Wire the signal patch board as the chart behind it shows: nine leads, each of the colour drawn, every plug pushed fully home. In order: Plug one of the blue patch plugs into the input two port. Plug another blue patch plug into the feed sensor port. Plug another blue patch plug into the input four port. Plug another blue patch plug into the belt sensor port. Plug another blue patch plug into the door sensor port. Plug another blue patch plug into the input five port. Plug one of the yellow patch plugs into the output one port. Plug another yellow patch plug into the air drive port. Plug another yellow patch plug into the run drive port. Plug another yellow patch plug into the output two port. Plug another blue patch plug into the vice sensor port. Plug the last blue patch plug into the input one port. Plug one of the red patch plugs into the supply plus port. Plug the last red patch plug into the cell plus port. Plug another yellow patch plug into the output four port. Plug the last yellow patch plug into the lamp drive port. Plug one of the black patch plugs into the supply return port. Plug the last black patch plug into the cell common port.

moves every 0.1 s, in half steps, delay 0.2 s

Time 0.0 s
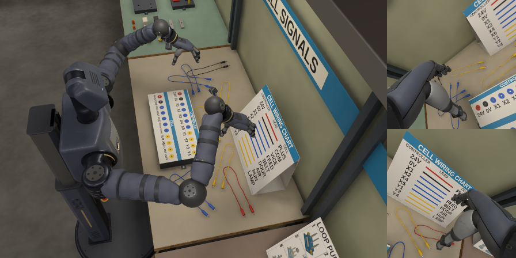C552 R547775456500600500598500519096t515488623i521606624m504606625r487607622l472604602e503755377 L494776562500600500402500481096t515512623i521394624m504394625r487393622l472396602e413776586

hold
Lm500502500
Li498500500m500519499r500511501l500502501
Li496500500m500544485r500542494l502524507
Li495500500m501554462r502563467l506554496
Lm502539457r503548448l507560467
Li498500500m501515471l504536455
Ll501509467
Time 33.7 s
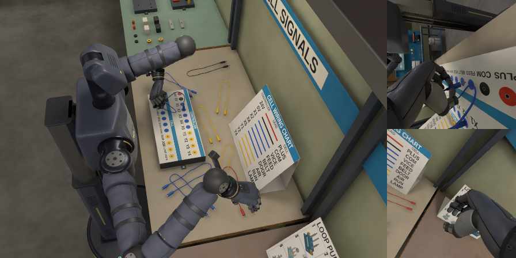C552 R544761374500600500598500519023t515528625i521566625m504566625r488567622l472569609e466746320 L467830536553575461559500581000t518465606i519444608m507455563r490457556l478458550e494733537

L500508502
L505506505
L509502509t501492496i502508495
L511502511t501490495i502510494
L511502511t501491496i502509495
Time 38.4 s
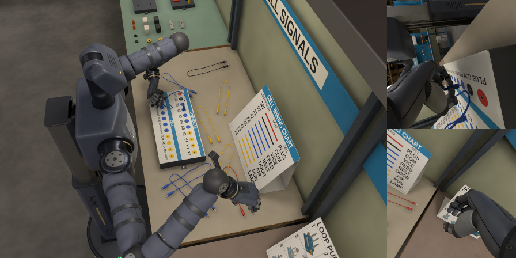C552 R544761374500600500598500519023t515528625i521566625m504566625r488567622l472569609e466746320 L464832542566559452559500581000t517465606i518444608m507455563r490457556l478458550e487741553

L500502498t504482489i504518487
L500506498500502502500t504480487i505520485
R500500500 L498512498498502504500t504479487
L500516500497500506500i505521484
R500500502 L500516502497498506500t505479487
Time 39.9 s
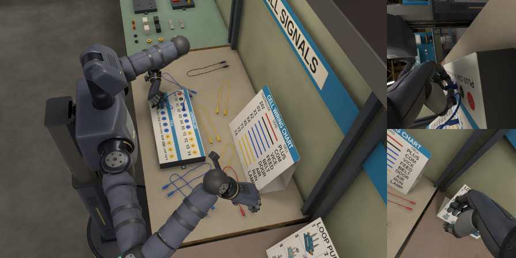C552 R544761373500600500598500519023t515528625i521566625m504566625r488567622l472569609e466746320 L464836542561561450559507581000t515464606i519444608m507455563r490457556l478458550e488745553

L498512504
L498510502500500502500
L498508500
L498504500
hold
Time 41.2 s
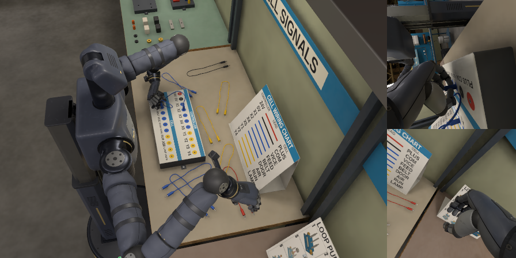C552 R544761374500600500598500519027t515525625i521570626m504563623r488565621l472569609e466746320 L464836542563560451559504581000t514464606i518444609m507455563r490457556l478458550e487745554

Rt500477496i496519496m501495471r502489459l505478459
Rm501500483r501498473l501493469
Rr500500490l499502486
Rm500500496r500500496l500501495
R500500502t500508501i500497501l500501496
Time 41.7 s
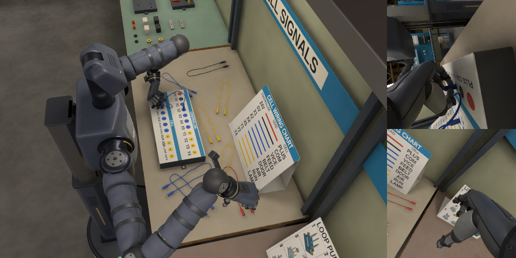C552 R544761374500600500598500519070t515489623i515603625m506544577r490540569l479538565e466746320 L464836542563560451559504581000t514464605i518444609m507455563r490457556l478458550e487745554

R500502504500512496500t500515501i500488501 L500502500t506484491i504516488m500500502r500501502l500501501
R497504506503526494500t500515498i500488501r500500499 Lt504497498i501502496m500501507r500501504l501502505
R493510509503536492500t500512492i500490496 L500500500t503507501i499491499m500500508r500502508l501502508
R490516515503544490500t501513484i500490488l501500500 L500498502t503508501i499489500m500501508r500501505l500501504
R487522521503550488500t501510486i501489483 L496480503t502509502i499490501r500501503l500500502
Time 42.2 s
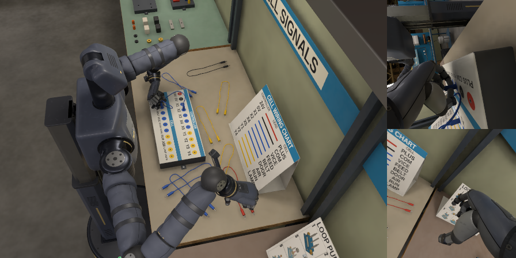C552 R544762374503600501600497506048t515504623i515591626m506544574r490540566l478539560e466747319 L464836542563560451559504581000t515465605i519443607m507456567r490458559l479460554e487745554

R485526522503554488500t501511491i501490487 L489456505t500504500i499496500m500500503r500500504l500500502
R485528524505556489500t501511497i501490494 L487430510t500501500i499500500r500500503
R484532528506556487500t500506499i501490499 L486414514i500501500r500500502
R484534530504556486500i501495499 L487402521502498502500l501500501
R482534530503554488500i501496500e574506539 L491396525501494504500
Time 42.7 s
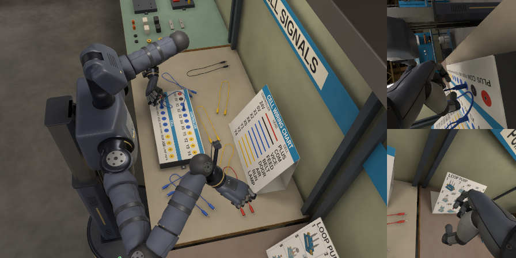C552 R541768380515599501590487458020t517523607i516573608m506544574r490540566l479539560e475748323 L462824544563560451559504581014t517473606i517433608m507456574r490459566l478461559e487734552

R487528527503544492500e556474535 L495412524501492506500e486430484
R491520521503532494500t501503499i500498500e535444526 L498438520501492506500e474434497
R492516515503526494500t501501499e525436523 L498450518501492504500e468434502
R490514515502524496500t501504499i501495498m500500498r500500499l500500499e523438527 L498452520503492504500e464436502
R488522519503530494500t500501500i500499500m501500500r500499500l500500499e533430540 L503444527505488509500e456428495
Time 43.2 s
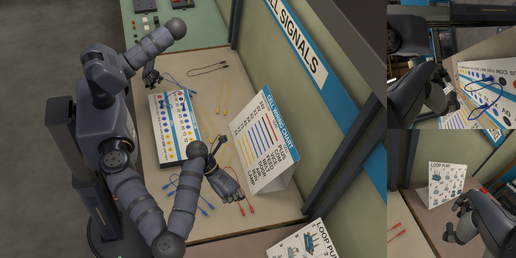C552 R538776387524597496564481426015t517525606i518567608m506544574r490540566l479539560e488740331 L460802550563564456554504584013t518473606i517433608m507456574r490459566l479461559e481714549

R487532525503544492500t500504499i500496499m500500499r500500499l500500499e548420564 L513426542506480517500e446412483
R484536530503554490500t500501501i499502501m500500501r500500501l500500501e560424586 L520418553509472521500e443412473
R482540532503556488500t500500501l500500501e561444594 L522428553511470522500e449428470
R482542534506556487500e555462595 L519448543510472519500e467452474
R484544534505556489500e549468597 L513466526508476517500e483472478
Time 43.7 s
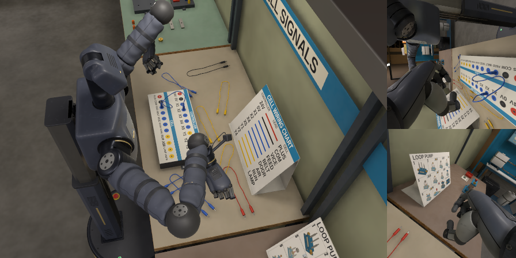C552 R534783393529595489530480407011t517528606i518565607m506544574r490540566l479539559e502721350 L463784561560575473537504593013t518473606i517433608m507456574r490459566l479461559e468693544

R484546534505556489500e540470600 L508482513505484511500e490482485
R484548534506556487500e533484591 L505494507501492504500e493492493
R484550534506556487500e532512570
R484554534505554489500 L498500500500500500500
R484558532505554489500
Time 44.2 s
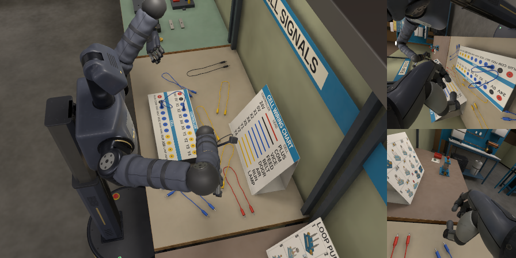C552 R530796402532592476476484404012t517528607i517566608m506544574r490540566l479539560e513717375 L465778567555582486521503598013t518473606i517433608m507456574r490459566l479461559e465689541

R484564532505556489500
R486572531507556489500
R486582531508554487500
R487592527505550489500
R492598519503542490500 L500500500
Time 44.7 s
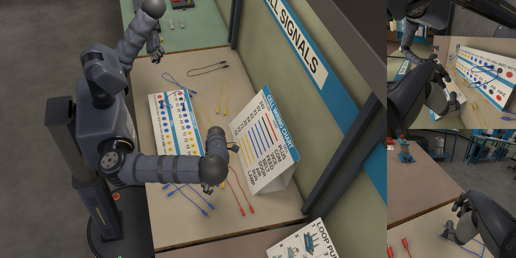C552 R525814411526590465429493430012t517528607i517566608m506544574r490540566l479539560e520732385 L465778567555582486522503598013t518473606i517433608m507456574r490459566l479461559e465689540

R494594513503530492500
R495580507
R498554502502502498500
R498524500
R500504500
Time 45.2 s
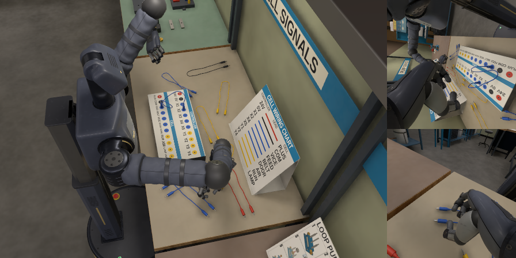C552 R523838415522589459412499452012t517528607i517566608m506544574r490540566l479539560e522749390 L465778567555582485522503598013t518473606i517433608m507456574r490459566l479461559e465689540

hold
hold
R503518488
R507536479502502500500
R505546478e496542481
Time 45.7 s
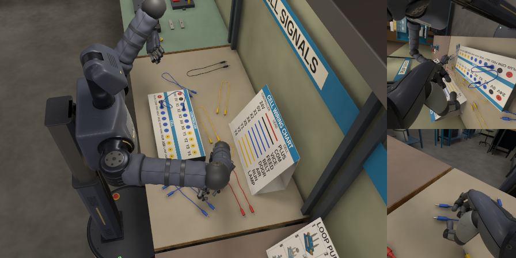C552 R523841414522589460412500452012t517528607i517566608m506544574r490540566l479539560e522750390 L465778567555582485522503598013t518473606i517433608m507456574r490459566l479461559e465689541

R504546486e494548481
R501538494e496540498
R500526500500500500500
R498514502
hold
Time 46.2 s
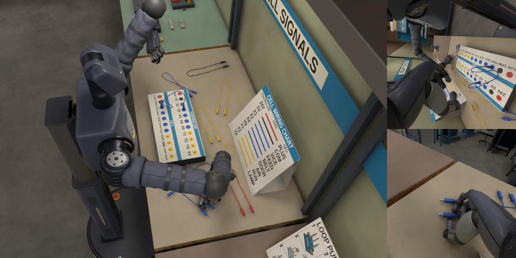C552 R524851411521589460412500453012t517528606i517566608m506544574r490540566l479539560e521759388 L465778567555582485522503598013t518473606i517433608m507456574r490459566l479461559e465689541

hold
hold
Rt499505500i500496500
hold
Ri500496500
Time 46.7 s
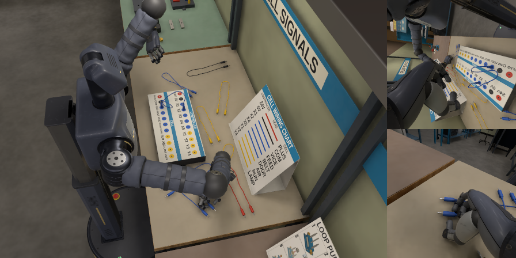C552 R524851411522589460412500453011t518528606i517565607m506544574r490540566l479539560e521760388 L465778567555582485522503598013t518473606i517433608m507456574r490459566l479461559e465689541

Ri500496500
Ri500496501
Rt499502501i500496501
Rt499503501i500496501
Rt499504500i500495500
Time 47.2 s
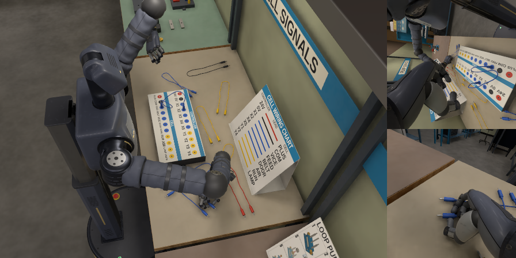C552 R524851411521589460412500453004t518532606i518560608m506544574r490540566l479539560e521760388 L465778567555582485522503598013t518473606i517433608m507456574r490459566l479461559e465689541

Rt499501499i500498499
Rt500509495i502491495m500500498r500500498l500500498
Rt501516491i503485491m500500497r500500497l501500497
Rt502518490i504483490m500500497r500500497
Ri503484490m500500497r500500497l501501497
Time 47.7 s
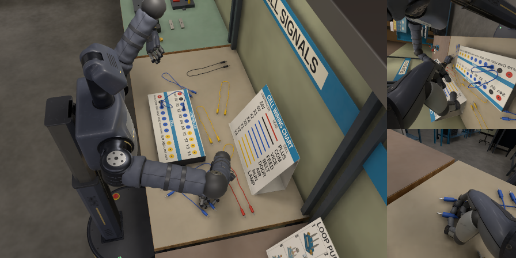C552 R524852411522589460412500453000t518535605i519556607m506544572r490540565l479539558e521760388 L465778567555582485522503598013t518473606i517433608m507456574r490459566l479461559e465689541

Rt501518490m500500497r500500497
Rm500500497r500500497l500500498
Rm500500497r500500497l500500498
R500504498
Rt501518489m500500497r500501497l500501498
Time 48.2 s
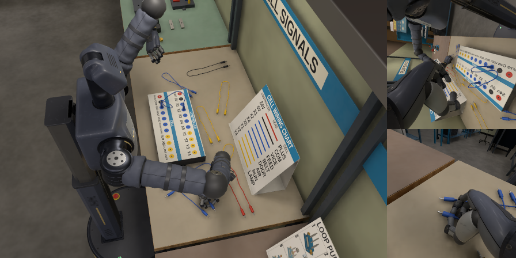C552 R524852411521589460412500453000t519535606i519556607m506544567r490540560l479540554e521760388 L465778567555582485522503598013t518473606i517433608m507456574r490459566l479461559e465689541

R500492498
R500464500t501517490i503485490m500500497l500501498
R499432508t501514492i503487492m500501498r499501498
R494406519t500509495i502491495m500501498l500501498
R490394535504502500500t500508496i502492496m500501499r500501499
R487394555512510499500t500510495i502490495r500502499
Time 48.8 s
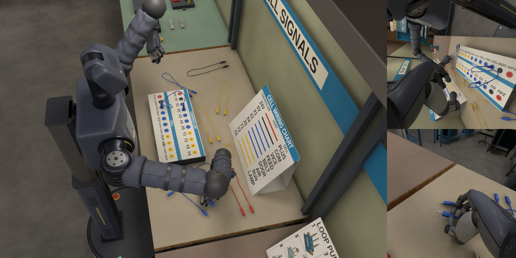C552 R524842412521589461412500453000t519535606i519556607m506544563r490541556l478541551e522751385 L465778567555582485522503598013t518473606i517433608m507456574r490459566l479461559e465689540

R485404575520516500500t501512493i501489493
R481420590526522501500t501514492i501488492l500500501
R475438602532524500500t502515491i501486491
R472452609536526500500t502516491
R472464615538528501500e502492520
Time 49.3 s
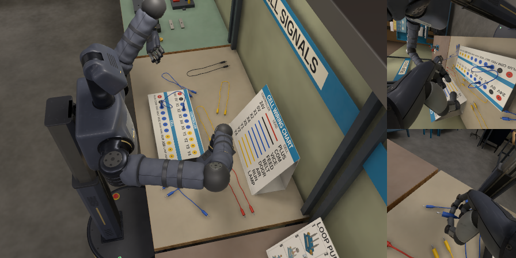C552 R519816432518595474407508465000t518535606i519556607m506545562r490543555l478542551e521740386 L465778567555582485522503598013t518473606i517433608m507456574r490459566l479461559e465689540

R471476619538528501500
R471484619540528501500
R471492619542528499500
R471498619542530499500
R469504619540530499500
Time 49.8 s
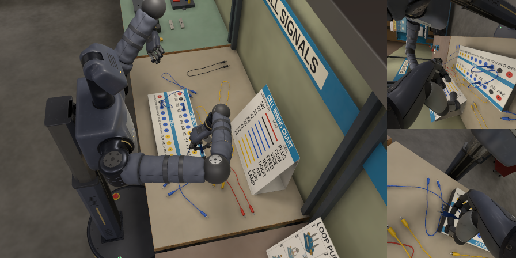C552 R512808465515599505401515494000t519535606i519556607m506545562r490543555l478542551e522741393 L465778567555582485522503598013t518473606i517433608m507456574r490459566l479461559e465689540

R469510619542528499500
R469516619542528499500
R470524615542530499500
R470534611542530499500
R471546603542528499500
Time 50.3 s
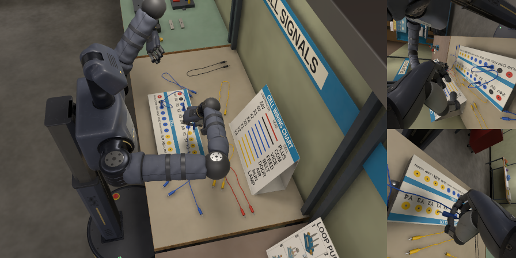C552 R504810498522591535404512527000t519535606i519556607m506545562r490543555l478542551e522749402 L465778567555582485522503598013t518473606i517433608m507456574r490459566l479461559e465689540

R475560588538526499500e492536545
R480564564532520500500e491532543
R487558537518510500500e493528527
R494546515
R497530506t501514492i503487492
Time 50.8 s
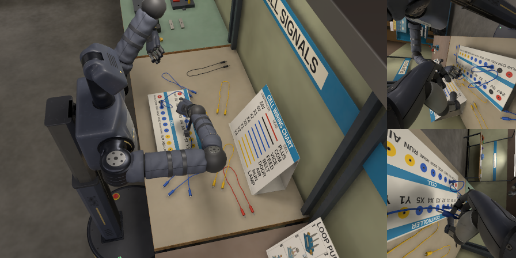C552 R498823522532577556413500549000t519535606i519556607m506545562r490543555l478542551e521758413 L465778567555582485522503598013t518473606i517433608m507456574r490459566l479461559e465689541

R500516502502500498500t501510495i502491495
R500508500t500506497i501494497
hold
R500502500
hold
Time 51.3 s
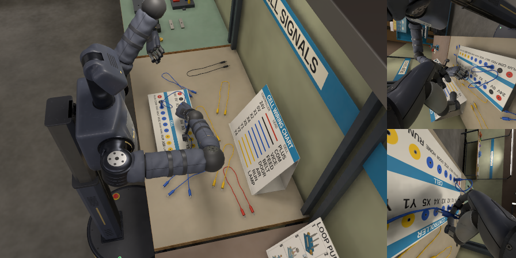C552 R498829524533575557413500550001t519535606i519556607m506545562r490543555l478542551e520761414 L465778567555582485522503598013t518473606i517433608m507456574r490459566l479461559e465689540

hold
hold
R501506508500500502500
R500512516498500502500
R500510516
